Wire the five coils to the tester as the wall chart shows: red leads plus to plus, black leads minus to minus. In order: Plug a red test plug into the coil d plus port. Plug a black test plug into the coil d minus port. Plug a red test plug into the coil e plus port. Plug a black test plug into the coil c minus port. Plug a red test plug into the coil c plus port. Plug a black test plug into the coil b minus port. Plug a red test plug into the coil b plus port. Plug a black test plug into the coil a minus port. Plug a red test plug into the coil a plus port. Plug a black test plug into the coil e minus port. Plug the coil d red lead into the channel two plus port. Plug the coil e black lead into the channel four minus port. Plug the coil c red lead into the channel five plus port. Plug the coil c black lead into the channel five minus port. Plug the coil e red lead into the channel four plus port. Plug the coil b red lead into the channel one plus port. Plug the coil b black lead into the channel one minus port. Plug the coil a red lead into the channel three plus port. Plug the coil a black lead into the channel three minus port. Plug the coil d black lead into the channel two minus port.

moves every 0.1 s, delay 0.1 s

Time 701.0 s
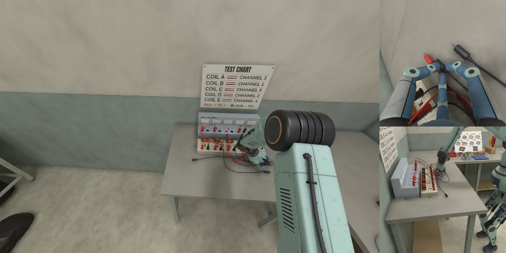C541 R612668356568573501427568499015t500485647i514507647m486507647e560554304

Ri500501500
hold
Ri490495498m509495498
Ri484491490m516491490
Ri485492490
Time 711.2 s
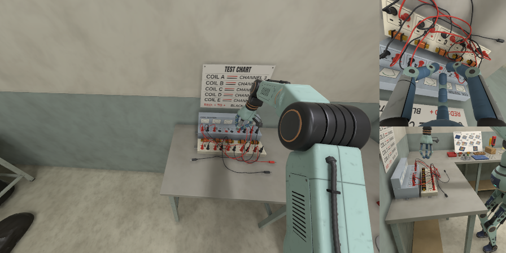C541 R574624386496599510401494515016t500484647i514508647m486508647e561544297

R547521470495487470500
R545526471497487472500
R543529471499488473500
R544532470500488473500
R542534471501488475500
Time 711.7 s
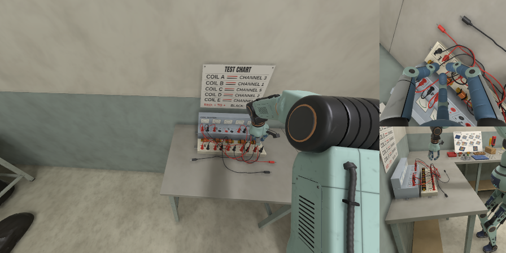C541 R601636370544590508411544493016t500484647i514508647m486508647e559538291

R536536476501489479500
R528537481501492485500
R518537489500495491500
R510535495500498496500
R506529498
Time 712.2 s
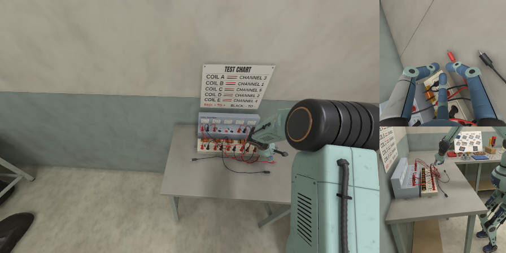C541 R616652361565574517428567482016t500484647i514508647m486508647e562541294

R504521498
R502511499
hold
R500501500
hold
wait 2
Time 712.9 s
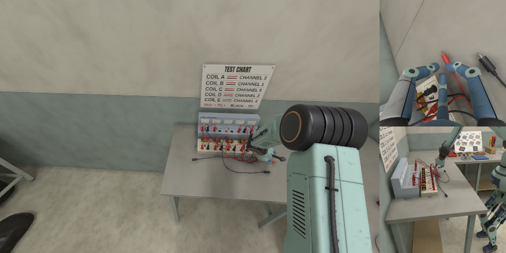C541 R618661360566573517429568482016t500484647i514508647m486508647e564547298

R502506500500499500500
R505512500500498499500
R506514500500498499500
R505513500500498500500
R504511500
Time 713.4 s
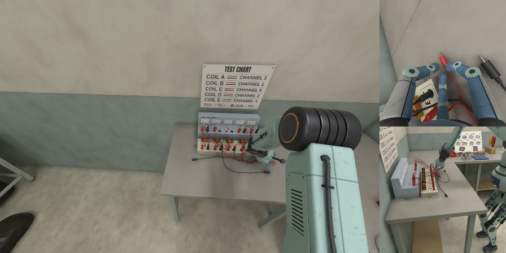C541 R620666360566573518430569480016t500484647i514508647m486508647e565549300

R503509500
hold
Rm499500500
R500502500m499501500
Ri501502501
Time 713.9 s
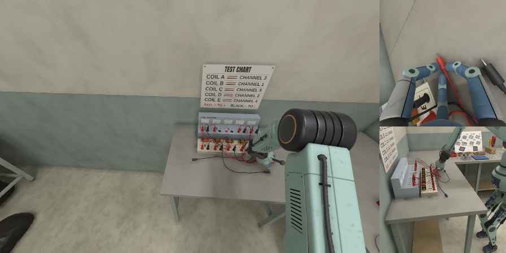C541 R621668360566573519430568480015t500484647i514507646m487507646e567551302

Rm499502501
Ri489495497m511495497
Ri483492490m517492490
hold
Ri488496492m511496492
Ri489499494m510500495
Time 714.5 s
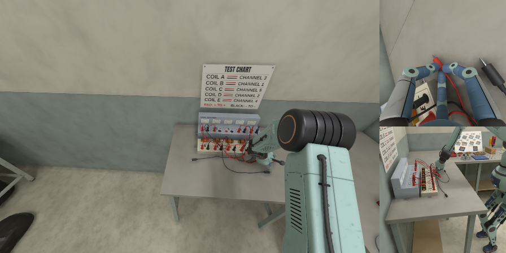C541 R621669360566573519430568480006t500483647i509501644m492501643e567552302

Rm509501495
Rm509501496
hold
Rm509500496
hold
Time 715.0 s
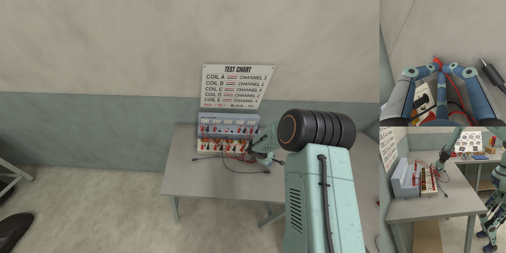C541 R621669360566573519430568480007t500483647i508502644m491502643e567552302

hold
Ri487495492m513495492
Ri484493489m516494489
hold
Ri484495489
Rm513498492
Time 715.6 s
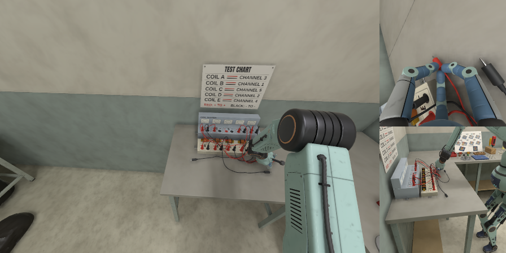C541 R621669360566573519430568480006t500482647i509500643m493499641e567552302

Rm513499493
Ri484497490
hold
hold
R499494494
R497487486
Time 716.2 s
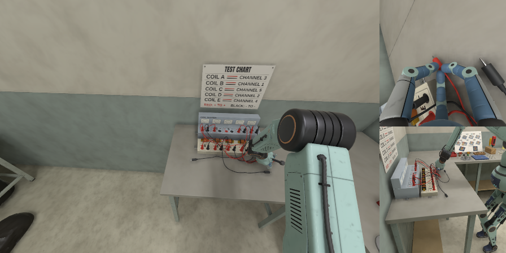C541 R621669360566573519430568480006t500482647i509500643m493499641e567552302

R495481479500500501500
R492478474500501502500
R487478471499502503500
R482479470498503505500i485498491
R478480470497504508500i486498492
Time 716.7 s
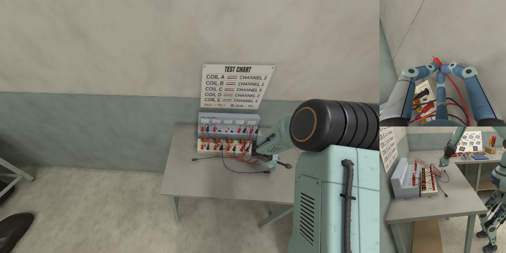C541 R618660350564574519429567480005t500483647i508500642m493499641e564540292

R476479471497505510500
R474477481498507513500
R473475494498508517500
R474475512498508520500
R477477526499509521500
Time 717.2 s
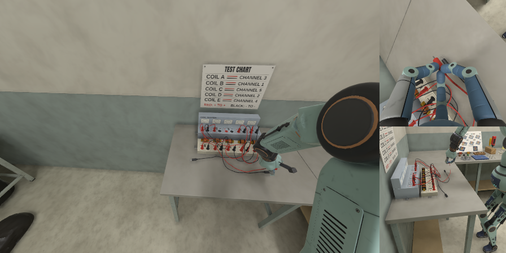C541 R603647337548587510414549487005t500483647i508500642m493499642e559526277

R479478536499509521500
R480479540500509522500
R480479542500509523500
R480479542500509524500
R480480542501509523500
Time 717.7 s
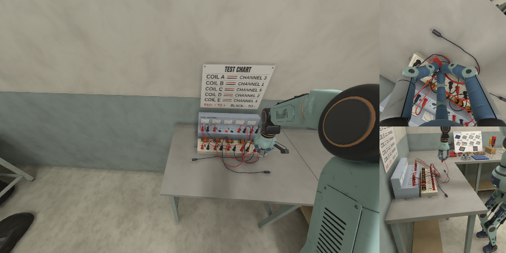C541 R591636354513599504401513502005t500483647i508500642m493499642e562529281

R480480543501509523500
R480482544502509523500
R480486547503510524500
R480490549504510524500
R480495550505510523500
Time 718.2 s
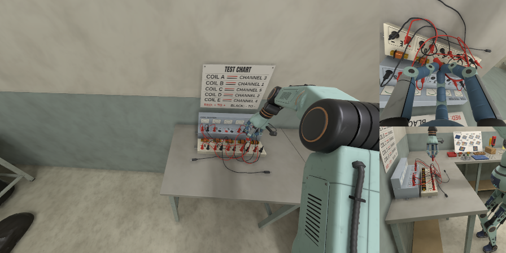C541 R580626375477597507404476518005t500483647i508500642m493499642e569542293

R480499551506510522500
R481503550507509521500
R482508547507509520500
R485514541507508518500
R490522528505506512500
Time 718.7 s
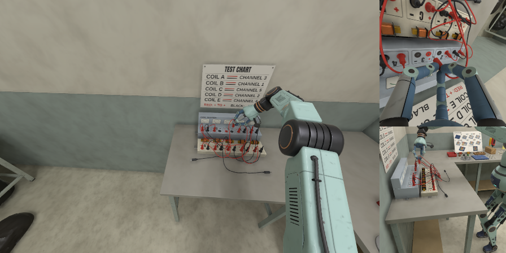C541 R568625404442578523427438529005t500483647i508500642m493499642e576567308

R495529514503503506500
R498527505
R499522501
R500511501
R500504500
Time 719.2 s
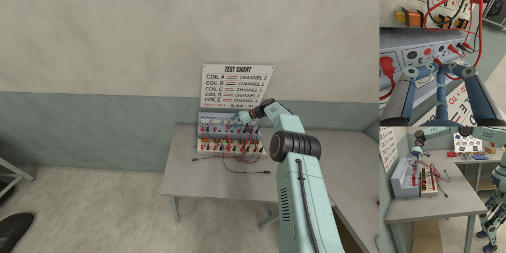C541 R566637411435570530436429530005t500483647i508500642m493499642e577579312

R500501500
hold
hold
Ri484495489m516495489
Ri483495488m517495488
hold
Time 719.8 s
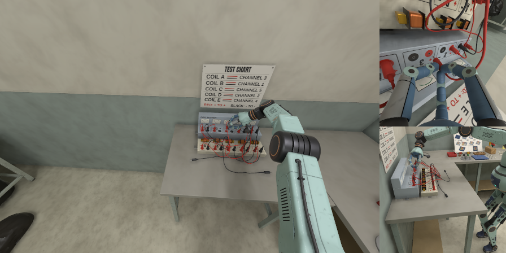C541 R566639412435570530436429530005t500483647i508499642m493499641e578580312

Ri483497489m516496489
hold
Rm516497489
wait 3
R499500500499500497500
R498501500498500493500
R498501500497500490500
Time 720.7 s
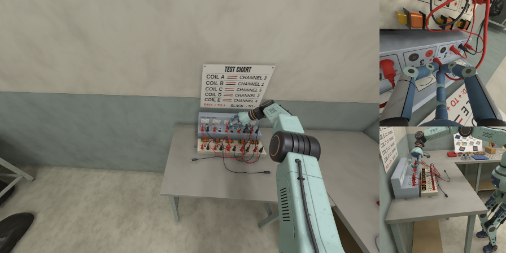C541 R565639412437571530435430530006t500482647i508499641m493498641e577579312

R498501499497500490500
R499503499498500494500
R499506500
R500508500499500499500
R500507500
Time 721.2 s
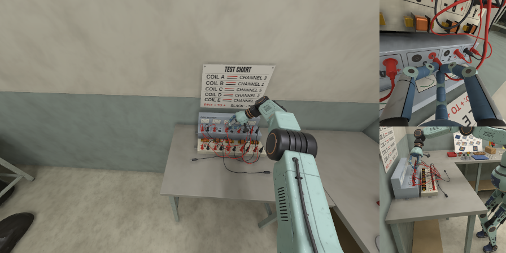C541 R565640411446580527427440533006t500482647i508499641m493498641e574578313

R500505500
R500505500500500500500
hold
hold
hold
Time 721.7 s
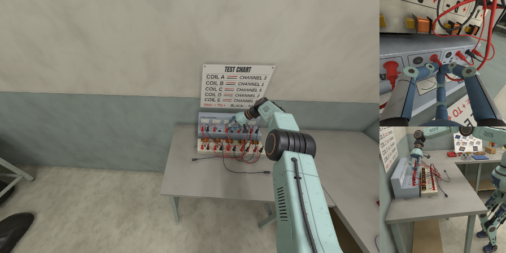C541 R565642411446580526427440533005t500483647i508499641m493499641e574578313

R500499500
R500497500
R500497501
hold
R500501501
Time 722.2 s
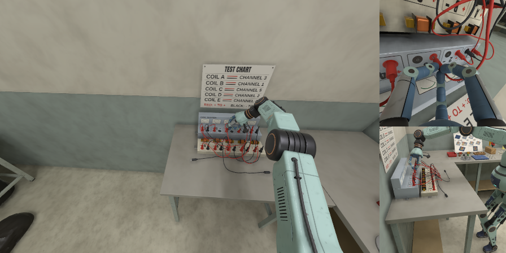C541 R565641411447580526427440533005t500483647i508499641m493499641e574578313

R500503501
R500504500
R500503500
hold
hold
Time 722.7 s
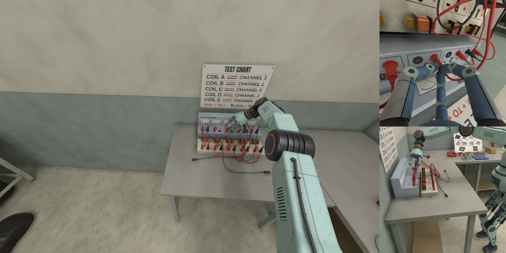C541 R565642412446580526427440533005t500483647i508499641m493499641e574579313

R500504500
R500505500
R500506500
R500505501
R500504500
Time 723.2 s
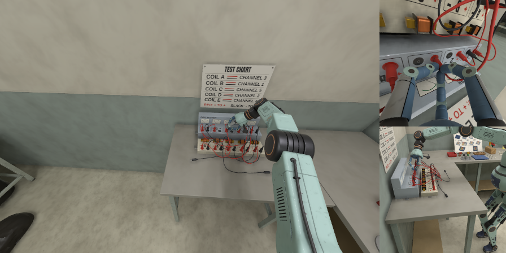C541 R565643412446580527427440533005t500483647i508499641m493499641e574579313

hold
hold
hold
R500508500
R501512500
R502514500
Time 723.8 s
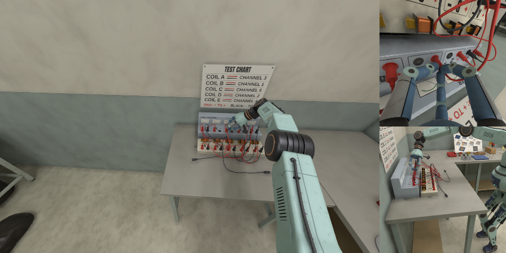C541 R565644412446580527427440533005t500483647i507500641m493499641e574579313

R502515500
R501513500
R501514500
hold
hold
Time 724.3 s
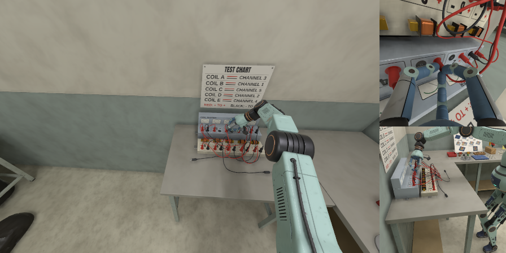C541 R566646412446580527427440532006t500484647i507503641m492502642e574580314

R499513501
hold
R499512501t500501500i503503503m497503503
R498509502t500505498m498503503
R497505502t500506498i501501502m500501502
R495500503t500505498
R496496502t500497501i503502503m496503503
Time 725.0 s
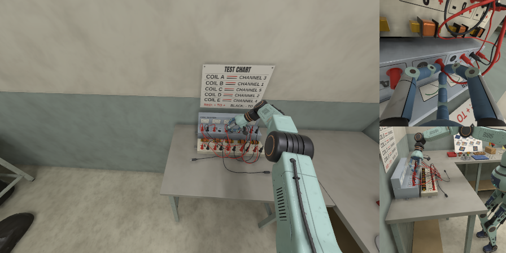C541 R566646411446580527427440533008t500488645i510506644m490505644e574581313

R497496501t500496502i504504504m495504503
R498497501t500497502
Rt500499501i501501501m498501501
Rm501500500
Rt500501499m501500500
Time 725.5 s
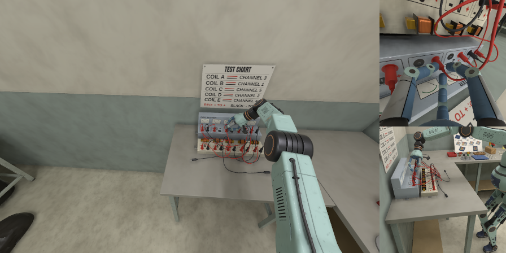C541 R565645412447580526427440533016t500483648i514508647m487508647e574580313

hold
R500500500
R503493499t500502499
R506484497
R509477495
R510472495
R510465495
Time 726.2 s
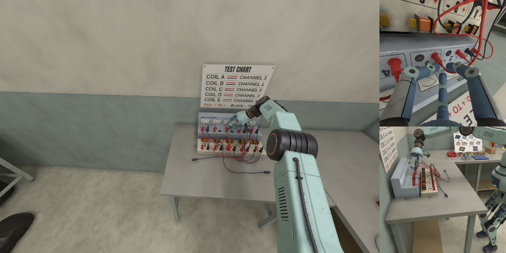C541 R567639411447580527427440533015t500485646i514508647m487508647e575577312

R510461493500499498500
R512466481497497490500
R514475468493494481500
R514487460491492474500
R515498455490491470500
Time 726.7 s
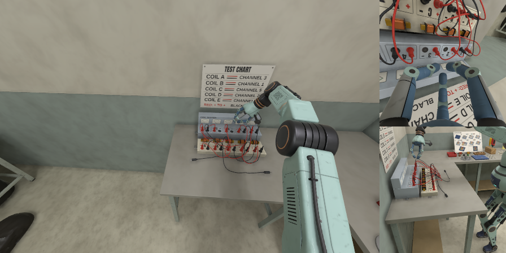C541 R574622402457588521418453532015t500485646i514508647m487508647e573563307

R515504453490491469500
R516507453490491469500
R516513452491491468500
R515521450492491468500
R515529451493491470500
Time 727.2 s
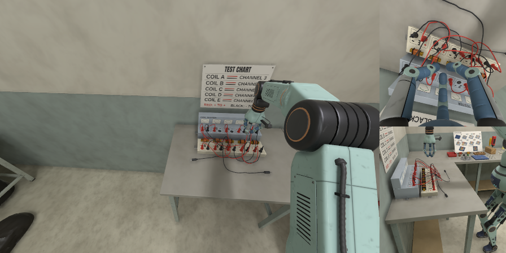C541 R584624377509600502403508521015t500485646i514508647m487508647e561540293

R515534453494492472500
R514539454496493474500
R513541457497493476500
R513543463497494480500
R513542471498495484500
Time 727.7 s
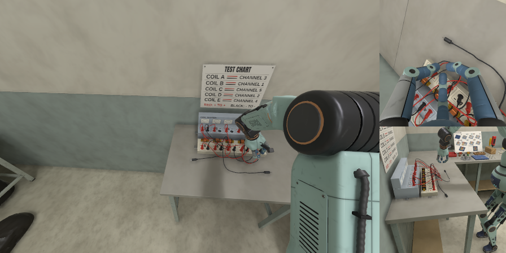C541 R593642352556583498417556506015t500485646i514508647m487508647e554533287

R513538482499497490500
R512532492499499496500
R510526497
R507520499
R503511499
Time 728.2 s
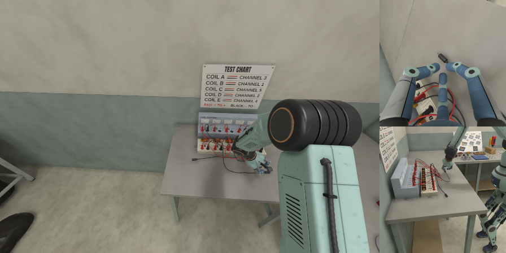C541 R600660343568573499427568501015t500485646i514508647m487508647e554542296

R501503500
hold
hold
hold
R504505500
R508509500
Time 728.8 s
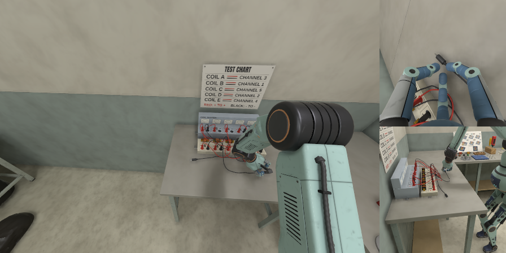C541 R601663343568573499427568501015t500485646i514508647m487508647e555544298

R510511500500501500500
R509510500
R508509500
R506507500
R504504500
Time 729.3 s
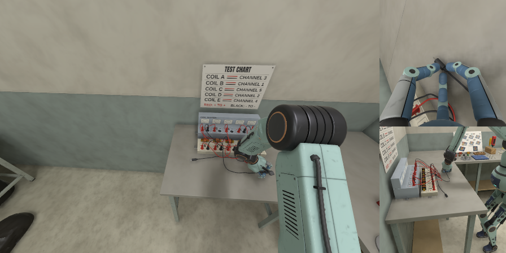C541 R605668343568573498427568501015t500485646i514508647m487508647e557548300

hold
Ri500501500
Rm499501500
Ri500502500
Ri491496498m510495497
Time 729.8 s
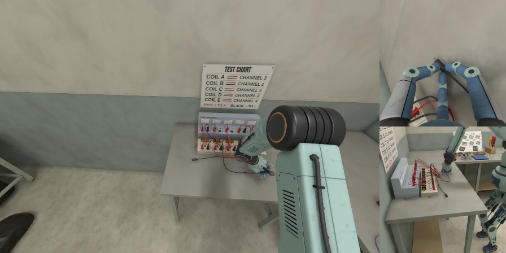C541 R607669343568573499427568501013t500485646i513507646m488507646e558548301

Ri484492490m516491490
Ri485492490
Ri487495491m512496492
Ri488499494m511499494
hold
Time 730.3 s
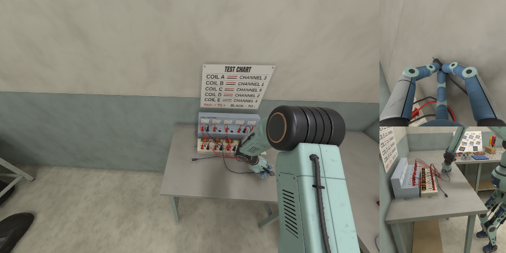C541 R607669343568573499427568501007t500484647i509501644m492501643e558548301

Ri489499494
Rm511499494
hold
hold
Ri484494489m516494489
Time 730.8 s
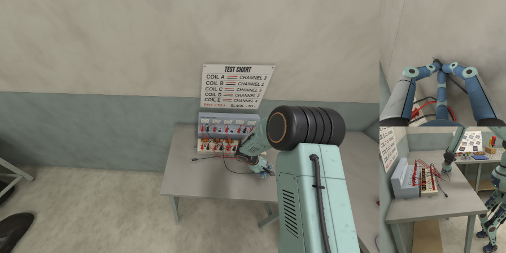C541 R607669343568573498427568501006t500484646i509502644m491502644e558548301

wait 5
Rt500502499
hold
hold
Ri483494489m517495489
hold
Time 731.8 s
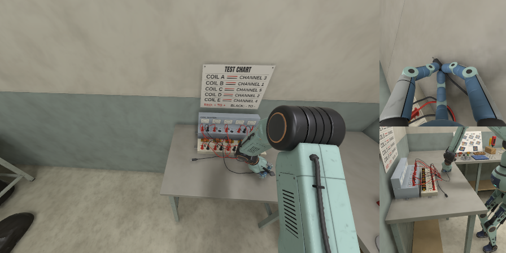C541 R607669343568573498427568501007t500483647i509501643m491501643e558548301

hold
Ri483495489
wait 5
R500490500
R500479500
R500466501
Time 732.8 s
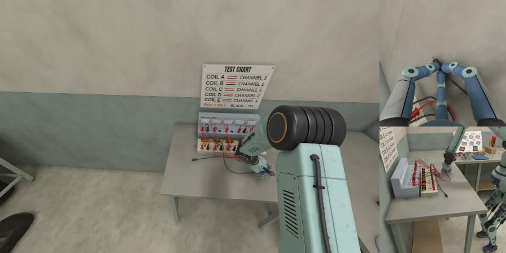C541 R607667343568573498427568501007t500483647i509501643m491500643e558547300

R499458503501501501500
R496453511502503507500
R492453521502505514500
R488459532503507521500
R484466541504509527500
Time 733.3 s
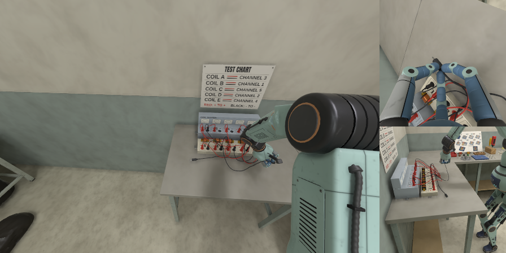C541 R605648346563578498422563505007t500483647i509501643m491500643e558535288

R482470545505510531500
R481471547506510532500
R482474547506510532500
R481477548507510533500
R480484548509510532500
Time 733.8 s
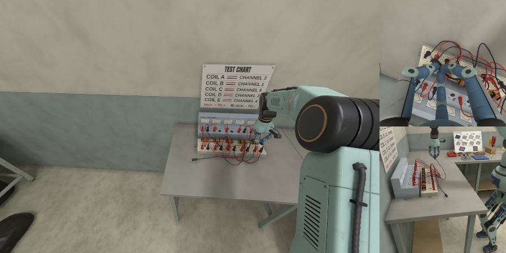C541 R594629371510600500404509526004t500484646i507499642m493499642e565539292

R479490549510510531500i485497491
R479497549511510529500
R479502549512510528500
R480508547512510526500
R482514541511509523500
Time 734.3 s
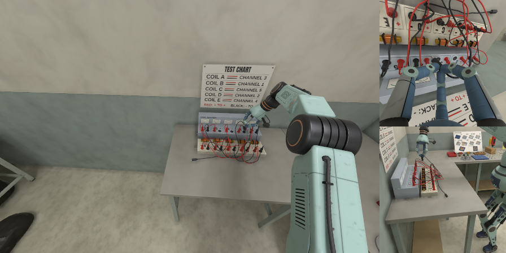C541 R581624398459589521420454538004t500484646i507499642m493499642e576559304

R487524528508506516500
R494532514504503508500
R498530504
R500524501501501502500
R500513500
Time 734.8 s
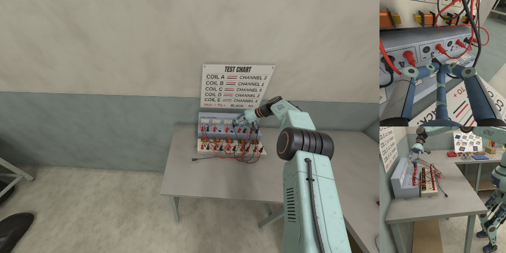C541 R575635410442574534436433538004t500484646i507499642m493499642e580574309

hold
hold
hold
hold
R501504499502500503500
R501507498504500505500
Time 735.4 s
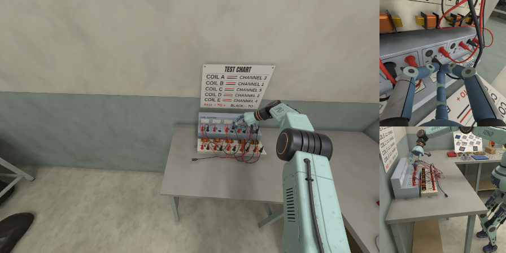C541 R575638411441573535437432538004t500484646i507499642m493499642e580575310

R501508498504500505500
R501508499
R500509500501500501500
R500507500
R500505500
